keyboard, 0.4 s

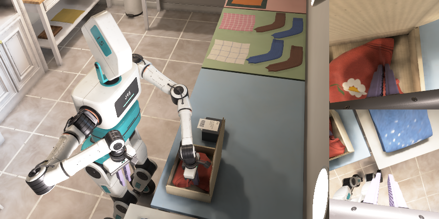R -247 1175 802, 0 100 0, -71 0 -70, 20. L 61 1420 947, 15 99 6, -29 10 -95, 6. Base. Camera 1452, -5 69 72, 100 7 0

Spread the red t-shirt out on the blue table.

L> a2 r19 w5 k3 j1
